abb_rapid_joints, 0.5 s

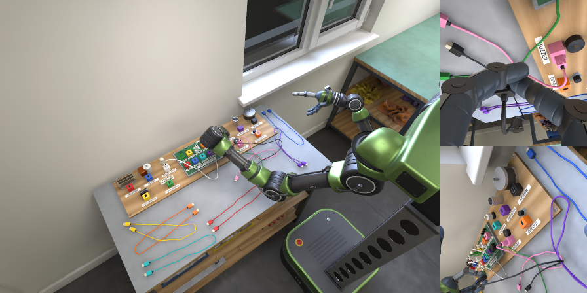R joints -7 -3 136 40 -49 143, 562 -65 1025, 69 37 -62, -44 -47 -77, 126, tips 0 -75 145, 12 74 146, -12 74 146. L joints 28 33 90 52 -103 153, 600 360 940, -10 -41 -91, 88 -46 11, 0, tips 0 4 143, 12 5 142, -12 -20 149. Torso joints 537. Base. Camera -49 835 1995, 51 -33 -79, -56 -83 -2
T_ROB_R: MoveAbsJ [-6.7,-2.6,135.7,39.9,-49.3,143.1], vmax, fine, tool0;
T_ROB_R: g_MoveTo 126.1;
T_ROB_R: Set_thumb [0.0,-75.3,145.3];
T_ROB_R: Set_index [11.5,73.8,146.4];
T_ROB_R: Set_middle [-11.5,74.1,146.4];
T_ROB_L: MoveAbsJ [28.4,32.9,89.8,51.7,-102.7,153.2], vmax, fine, tool0;
T_ROB_L: g_MoveTo 0.0;
T_ROB_L: Set_thumb [0.0,4.2,142.6];
T_ROB_L: Set_index [11.5,4.6,142.4];
T_ROB_L: Set_middle [-11.5,-19.6,148.8];
Set_torso [537.0];
Set_base [0.0,0.0,0.0];

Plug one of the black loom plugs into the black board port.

T_ROB_R: MoveAbsJ [-6.8,-2.6,135.8,39.8,-49.3,143.1], vmax, fine, tool0;
T_ROB_R: Set_thumb [0.0,-75.1,145.1];
T_ROB_R: Set_index [11.5,73.8,146.5];
T_ROB_R: Set_middle [-11.5,73.6,146.6];
T_ROB_L: MoveAbsJ [28.4,32.9,89.7,51.8,-102.7,153.2], vmax, fine, tool0;
T_ROB_L: Set_thumb [0.0,-8.8,135.6];
T_ROB_L: Set_index [11.5,9.6,139.5];
T_ROB_L: Set_middle [-11.5,3.4,139.7];
Set_base [0.0,22.6,0.1];
